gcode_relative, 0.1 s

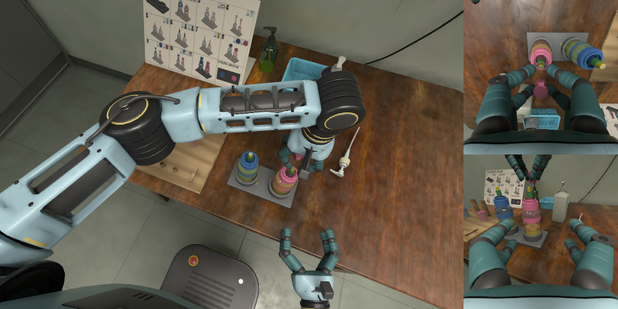R 325 -193 131, 94 33 -7, 33 -94 0, 82, tips 19 -49 131, 19 49 131, -19 49 131, -19 -49 131. L 467 -114 214, 1 0 -100, 1 100 0, 14, tips 19 16 131, 19 -15 131, -19 -15 131, -19 16 131. Base. Camera 211 -41 711, 39 14 -91, 36 -93 1

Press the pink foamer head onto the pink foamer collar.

T1 G91 G1 X0.0 Y0.0 Z0.0 A0.0 B0.0 C0.0 S82.4
T2 G91 G1 X-2.5 Y0.2 Z-0.6 A0.1 B-0.3 C0.0 S14.2
